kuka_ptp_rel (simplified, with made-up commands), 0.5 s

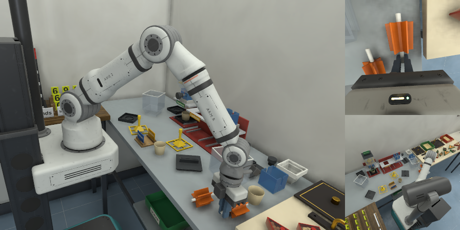R joints 59 47 95 0 38 -50, 353 -494 27, 0 0 -100, -17 -99 0, 9. Torso joints 454. Base. Camera -147 -845 585, 56 74 -38, 82 -57 7

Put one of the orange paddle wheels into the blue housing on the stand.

PTP_REL {A1 -1.03, A2 -8.94, A3 -0.61, A4 0.02, A5 9.55, A6 1.00}
GRIP(0.4)
